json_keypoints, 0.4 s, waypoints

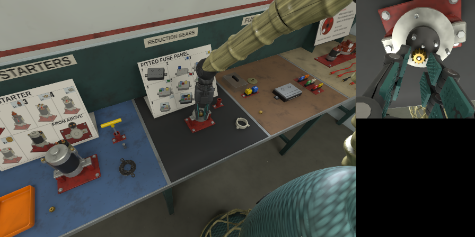R 626 -49 101, -14 10 -99, -57 -82 0, 26. Camera 204 326 730, 55 -32 -77, -51 -86 -1
{"arm": {"points": [642.8, -61.3, 219.2, 638.9, -30.5, 101.0, 612.8, -68.3, 101.0]}}

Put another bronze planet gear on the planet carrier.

{"arm": {"points": [642.9, -61.4, 231.1, 639.1, -30.8, 112.9, 613.0, -68.5, 112.8]}}
